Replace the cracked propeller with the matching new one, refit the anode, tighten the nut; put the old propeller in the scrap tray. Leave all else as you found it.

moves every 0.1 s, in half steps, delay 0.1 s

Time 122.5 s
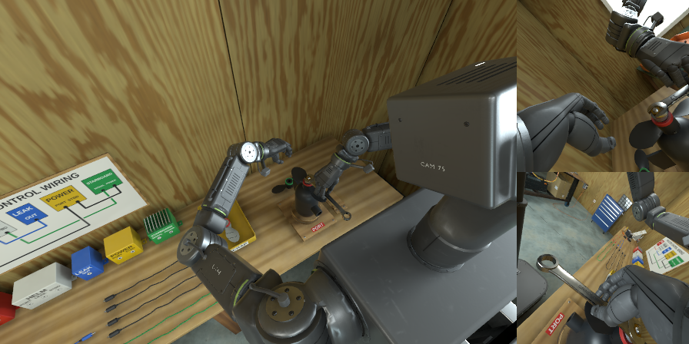C550 R540681372498600498415498447013t513527604i519552605m505552605r492536547l481535543e632624382 L507664401529593523428537441021t512478605i518444605m503444605r489444602l477442591e454642308

R511498487t503520493i499490497
R515498484t503519493m500492497
R522496479t502518494m499493497
R526496474t502517494i499491497
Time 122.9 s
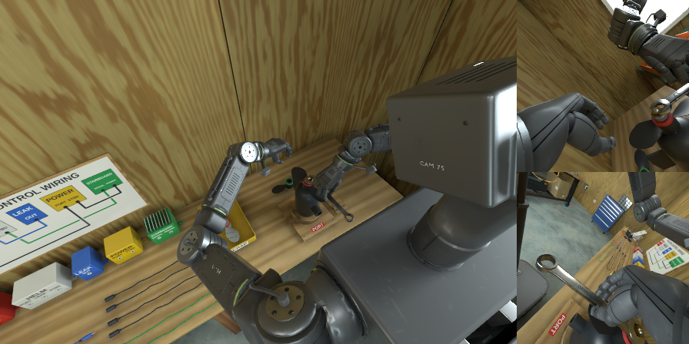C550 R542681371498600498415498447013t513527604i520552606m506552605r492536547l481535543e633624381 L507665401529593523428537441021t512478605i518444605m503444605r489444602l477442591e454642308

R519496479m499494497
hold
Rt502516495
R500498497
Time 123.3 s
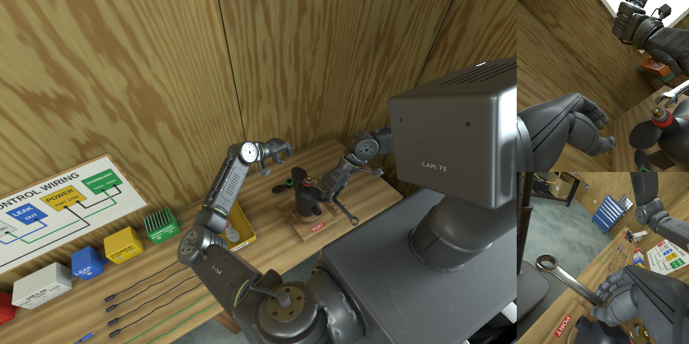C550 R545681368498600498415498447013t513527604i520552606m506552605r492536547l481535543e636623379 L508664401529593523428537441021t512478605i518444605m503444605r489444602l477442591e454642308

Ri498492498
R502494496m500494498
R511482492
R522468493
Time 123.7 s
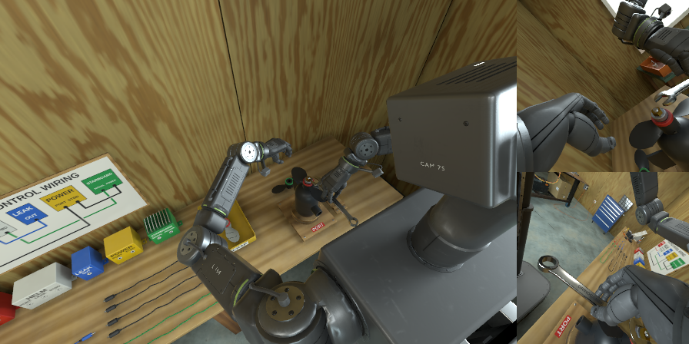C550 R545681368498600498415498447013t514527604i519552606m506553605r492536547l481535543e637623379 L507664401529593523428537441021t512478605i518444605m503444605r489444602l477442591e454642308

R534468522502502499500t501515495i499491497
R544478560502504499500
R549488591502506499500
R551494604502506499500
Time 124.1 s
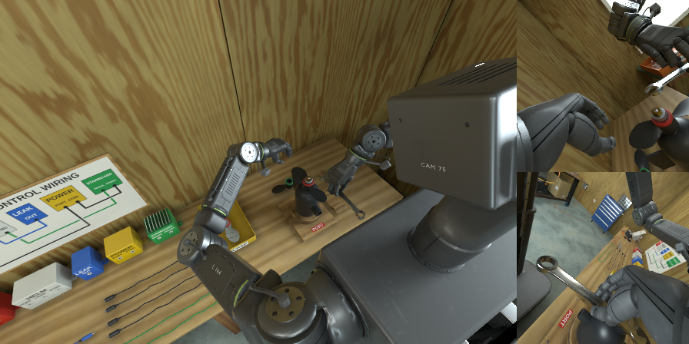C550 R553676376499600499414498449013t513527604i520552606m506553605r492536547l481535543e643619376 L507664401529593523428537441021t512478605i518444605m503444605r489444602l477442591e454642308

R547502602502508499500e511486495
R541514594
R533534582503506498500
R522552571
